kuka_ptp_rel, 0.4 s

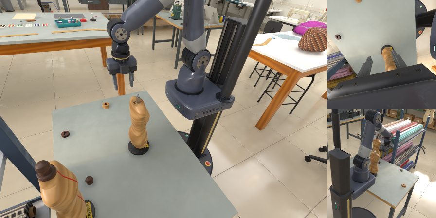R joints 1 22 103 0 57 -91, 423 -3 1047, -2 0 -100, -100 -1 2, 58. Torso joints 580. Base. Camera 576 607 1448, -40 -65 -65, -89 45 9

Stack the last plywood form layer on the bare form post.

PTP_REL {A1 10.07, A2 9.89, A3 -2.26, A4 -0.46, A5 -7.25, A6 -9.22}
